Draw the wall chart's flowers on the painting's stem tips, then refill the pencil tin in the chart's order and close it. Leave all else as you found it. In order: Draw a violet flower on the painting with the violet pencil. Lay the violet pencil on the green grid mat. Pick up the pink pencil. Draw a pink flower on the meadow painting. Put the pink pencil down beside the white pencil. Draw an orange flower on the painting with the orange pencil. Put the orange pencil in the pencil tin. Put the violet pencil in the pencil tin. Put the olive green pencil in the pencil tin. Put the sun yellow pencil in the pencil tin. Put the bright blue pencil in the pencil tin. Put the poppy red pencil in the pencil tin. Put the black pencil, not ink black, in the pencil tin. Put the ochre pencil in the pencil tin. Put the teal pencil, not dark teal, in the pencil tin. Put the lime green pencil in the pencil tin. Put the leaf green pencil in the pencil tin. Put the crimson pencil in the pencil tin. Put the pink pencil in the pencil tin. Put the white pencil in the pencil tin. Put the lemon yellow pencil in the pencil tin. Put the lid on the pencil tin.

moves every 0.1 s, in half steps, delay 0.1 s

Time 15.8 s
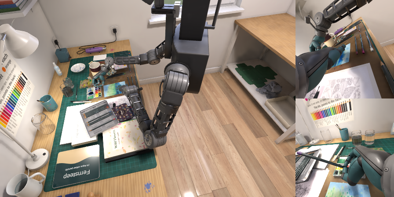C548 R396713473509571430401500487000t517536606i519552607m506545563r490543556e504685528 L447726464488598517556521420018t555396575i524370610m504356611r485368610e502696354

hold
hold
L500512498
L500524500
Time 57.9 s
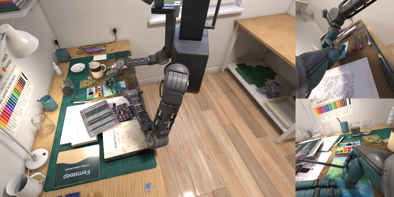C548 R415724478510571430401500487000t516536606i520552608m506545563r490543556e523693536 L446732465485596521555526421020t555396575i524367608m505354609r484365607e505697353

R512502500
R509502507
R502502510
R495502507
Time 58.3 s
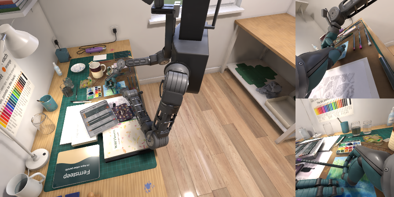C548 R416724479510571430401500487000t516536606i520552608m506545563r490543556e524693537 L446732465485596521555526421020t555396575i524367608m505354609r484365607e505697353

R492502499
R495502491
R502502490
R511502490
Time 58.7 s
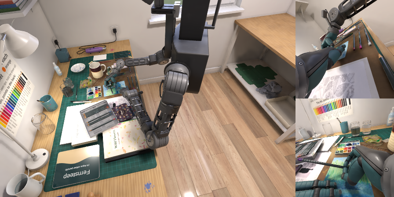C548 R415724478510571430401500487000t516536606i520552608m506545563r490543556e523693536 L446732465485596521555526421020t555396575i524367608m505354609r484365607e505697353

R514502498
R511502506
R502500512
R495500509
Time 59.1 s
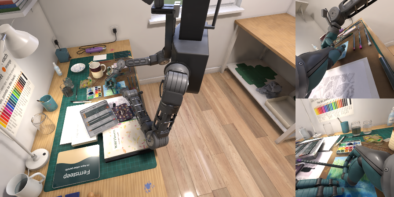C548 R416724479510571430401500487000t516536606i520552608m506545563r490543556e524693537 L446732465485596521555526421020t555396575i524367608m505354609r484365607e505697353

R492502499
R493502491
R502502488
R511502490
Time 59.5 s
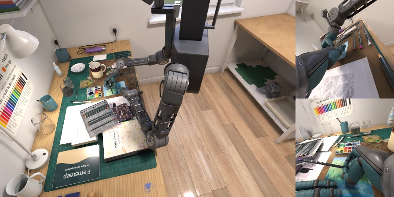C548 R415724478510571430401500487000t516536606i520552608m506545563r490543556e523693536 L446732465485596521555526421020t555396575i524367608m505354609r484365607e505697353

R514502500
R511502508
R504502510
R495502505
